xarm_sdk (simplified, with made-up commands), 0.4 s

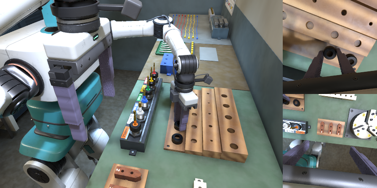R 307 -256 328, 0 0 -100, 0 -100 0, 128. L 470 64 33, 0 0 -100, 50 -86 0, 42. Base. Camera 479 -535 581, -22 79 -57, 97 25 -2
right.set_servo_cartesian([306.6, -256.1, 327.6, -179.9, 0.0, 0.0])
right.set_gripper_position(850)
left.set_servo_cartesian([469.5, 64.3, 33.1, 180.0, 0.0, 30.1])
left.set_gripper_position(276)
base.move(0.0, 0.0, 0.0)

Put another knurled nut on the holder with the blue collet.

left.set_servo_cartesian([468.5, 64.1, 58.9, 180.0, 0.0, 36.3])
left.set_gripper_position(216)
